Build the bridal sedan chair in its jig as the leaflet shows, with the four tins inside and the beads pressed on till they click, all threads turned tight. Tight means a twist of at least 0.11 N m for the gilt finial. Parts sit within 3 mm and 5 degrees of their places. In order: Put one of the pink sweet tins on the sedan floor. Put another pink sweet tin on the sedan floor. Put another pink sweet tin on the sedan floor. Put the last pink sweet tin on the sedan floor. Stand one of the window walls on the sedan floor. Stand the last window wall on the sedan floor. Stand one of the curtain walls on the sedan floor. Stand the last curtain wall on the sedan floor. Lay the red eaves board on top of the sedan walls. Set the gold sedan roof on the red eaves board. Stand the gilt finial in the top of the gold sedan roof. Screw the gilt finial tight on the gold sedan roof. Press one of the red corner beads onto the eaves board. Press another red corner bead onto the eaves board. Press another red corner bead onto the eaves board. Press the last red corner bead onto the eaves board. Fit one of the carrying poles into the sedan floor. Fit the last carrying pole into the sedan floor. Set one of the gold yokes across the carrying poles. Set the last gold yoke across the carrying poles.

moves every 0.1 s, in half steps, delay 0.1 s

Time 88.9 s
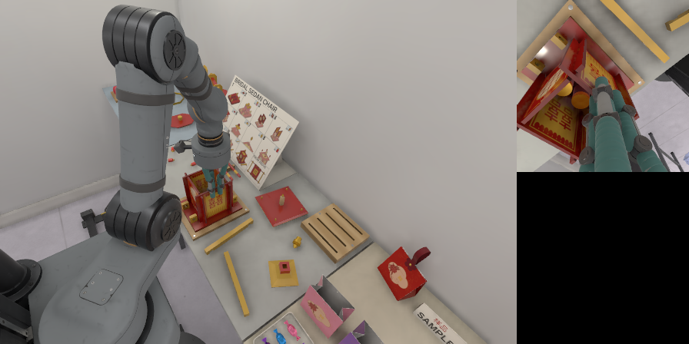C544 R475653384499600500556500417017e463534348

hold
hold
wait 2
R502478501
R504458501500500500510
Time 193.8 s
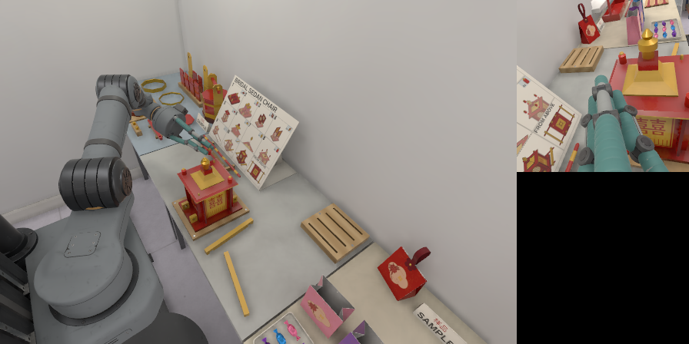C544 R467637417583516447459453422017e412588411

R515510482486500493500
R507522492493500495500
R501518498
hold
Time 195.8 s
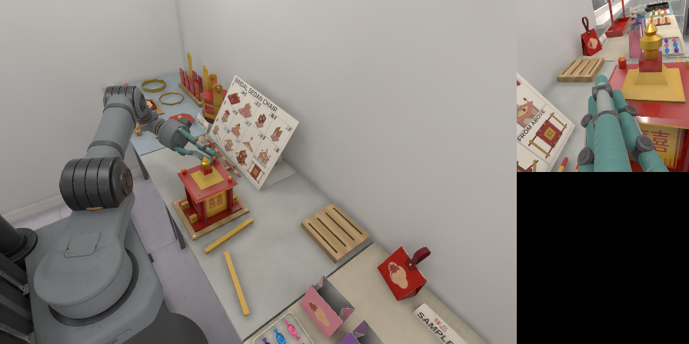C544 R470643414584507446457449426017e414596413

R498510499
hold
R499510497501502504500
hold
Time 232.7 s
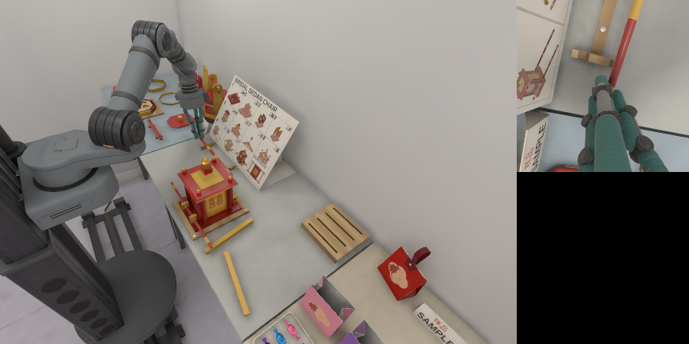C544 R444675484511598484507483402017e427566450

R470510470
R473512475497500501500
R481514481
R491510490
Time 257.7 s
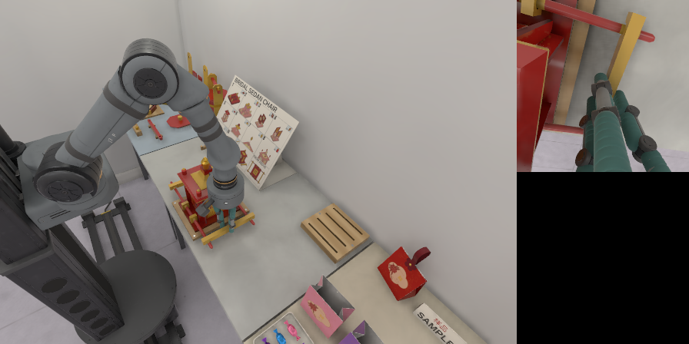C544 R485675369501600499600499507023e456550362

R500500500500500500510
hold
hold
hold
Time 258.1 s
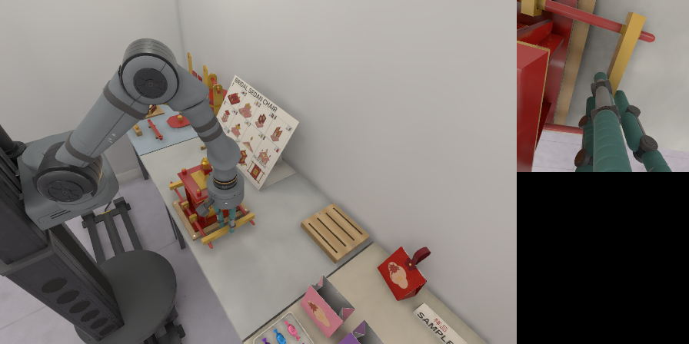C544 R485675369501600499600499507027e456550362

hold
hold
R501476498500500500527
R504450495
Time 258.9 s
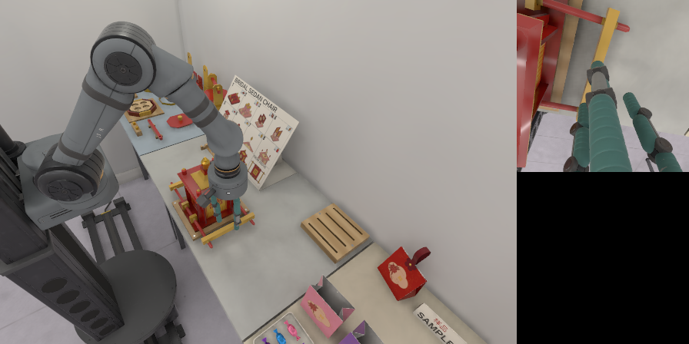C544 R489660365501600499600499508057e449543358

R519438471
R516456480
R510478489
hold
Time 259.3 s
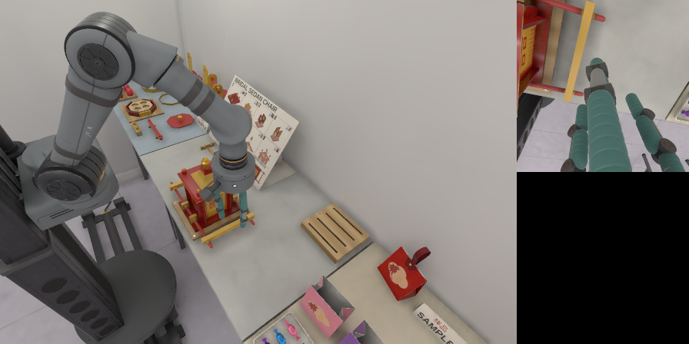C544 R492648360501600500600499507060e444539354

hold
R500500500
hold
hold
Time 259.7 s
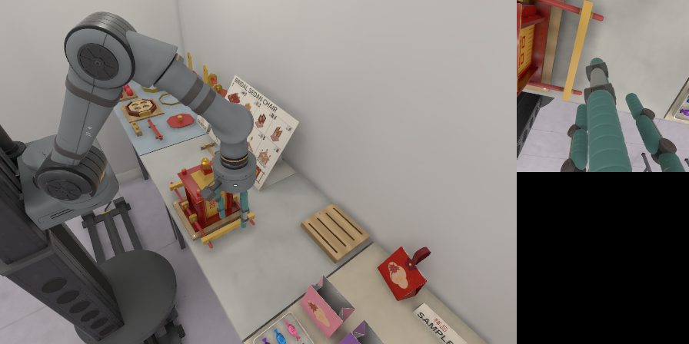C544 R492648359501600499600499507060e444539354

hold
hold
hold
hold
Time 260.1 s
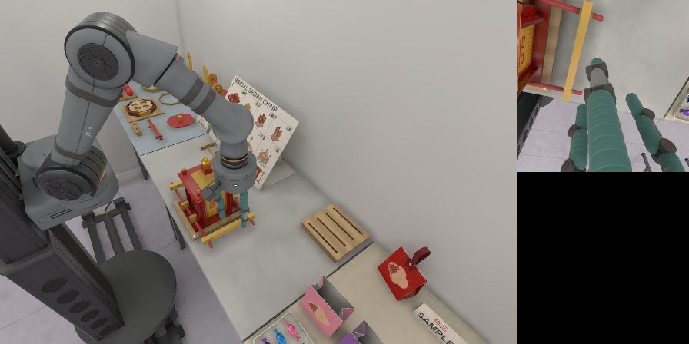C544 R493648359501600499600499507060e444539354

done
